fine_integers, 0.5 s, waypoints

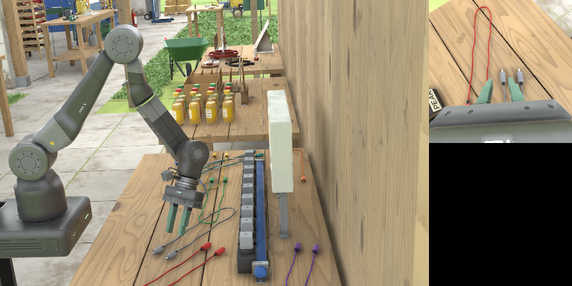R 480 -96 79, -25 -42 -87, -86 52 0, 33. Base. Camera 742 -1509 794, -9 95 -31, 100 7 -7
47999,-9589,7903,13161,-23325,3416,3301,0,0,0

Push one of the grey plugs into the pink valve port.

46738,-10463,1802,13263,-23261,3425,3301,1,-4,0
